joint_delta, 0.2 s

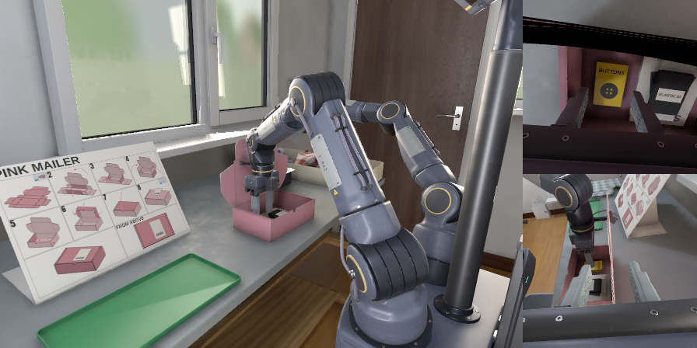R joints 17 46 21 40 31 99 -89, 592 -172 267, -5 91 -41, 100 6 0, 46. L joints -33 41 -17 82 -8 65 29, 504 53 61, -1 -1 -100, 9 -100 1, 53. Torso joints 363. Base. Camera -133 734 447, 66 -70 -28, -72 -69 1

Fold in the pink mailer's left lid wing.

R492494501520500480500500 L523459491447556599554460 B500500500
